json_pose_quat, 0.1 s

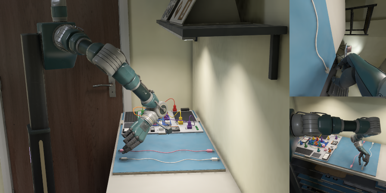R 197 -487 58, -69 27 -67, -38 -92 2, 14, tips 15 26 125, 15 67 126, 6 44 74, -10 40 66, -21 39 60. Camera -222 -1780 593, 36 91 -23, 93 -37 -3
{"arm": {"position": [0.197, -0.487, 0.058], "rotation": [0.071, -0.895, 0.182, 0.401], "gripper": 0.014, "thumb": [0.015, 0.026, 0.125], "index": [0.015, 0.067, 0.126], "middle": [0.006, 0.044, 0.074], "ring": [-0.010, 0.040, 0.066], "little": [-0.021, 0.039, 0.060]}}

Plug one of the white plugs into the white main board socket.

{"arm": {"position": [0.198, -0.488, 0.055], "rotation": [0.075, -0.895, 0.183, 0.400], "thumb": [0.015, 0.026, 0.124], "ring": [-0.010, 0.040, 0.065], "little": [-0.021, 0.039, 0.059]}}
